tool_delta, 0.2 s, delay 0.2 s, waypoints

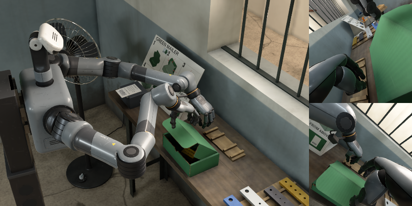R 106 1197 1434, -1 100 -1, 87 2 49, 65, tips 17 6 124, 27 88 125, 6 88 125, -16 88 121. L 209 1312 1557, 6 100 -5, -75 8 66, 4, tips 17 -36 124, 24 -57 124, 6 -57 125, -13 -57 121. Base. Camera 1414, -1 61 80, 100 1 0

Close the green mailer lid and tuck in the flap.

R499499499500500500501t500500500i500499500m500500500r500500500 L513484539498502503499t500501499i500501500m500500500r500500500 B500500500
